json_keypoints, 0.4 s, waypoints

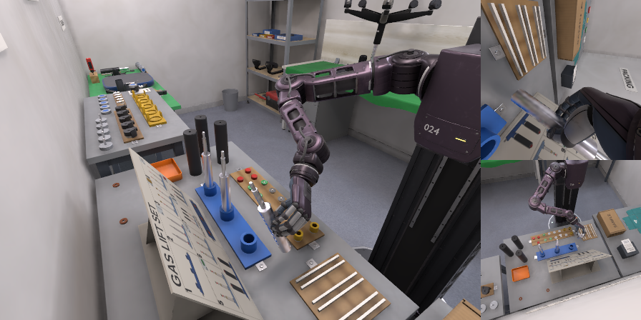R 542 -63 139, 79 -15 -60, 15 99 -4, 22, tips 14 21 105, 18 55 106, 3 54 105, -10 53 102, -23 52 92. Base. Camera 775 243 561, -37 -76 -54, -89 45 -2
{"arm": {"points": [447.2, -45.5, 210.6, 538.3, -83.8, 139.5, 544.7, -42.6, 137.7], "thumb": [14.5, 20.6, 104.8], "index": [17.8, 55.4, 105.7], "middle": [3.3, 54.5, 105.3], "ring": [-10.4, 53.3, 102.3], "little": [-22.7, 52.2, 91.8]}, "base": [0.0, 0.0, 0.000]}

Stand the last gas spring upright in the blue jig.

{"arm": {"points": [458.0, -101.2, 183.0, 568.5, -140.0, 153.8, 574.4, -113.9, 153.6], "thumb": [11.4, 51.5, 92.8], "index": [16.7, 38.0, 99.4], "middle": [3.6, 46.1, 102.5], "ring": [-10.0, 49.2, 101.0], "little": [-22.8, 50.1, 91.8]}, "base": [0.0, -0.2, 0.000]}
